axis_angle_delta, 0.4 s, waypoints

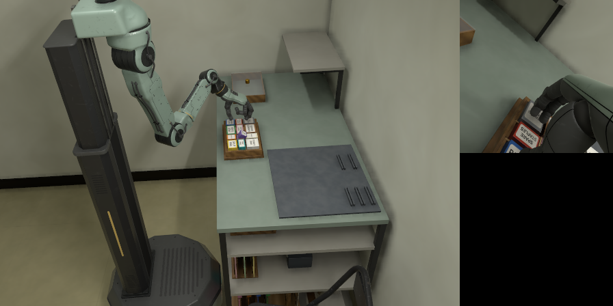R 438 390 84, 2 -3 -100, 100 2 2, 54, tips 20 20 149, 31 93 150, 8 93 150, -14 49 79. Base. Camera 359 -1313 1178, 1 79 -61, 100 -5 -5

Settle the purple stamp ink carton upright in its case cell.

position: 0.0 0.0 6.0; gripper: 5.5; thumb: 0.0 0.0 0.0; index: 0.0 0.0 0.0; middle: 0.0 0.0 0.0; ring: 0.0 0.0 0.0
base: 0.0 0.0 0.0
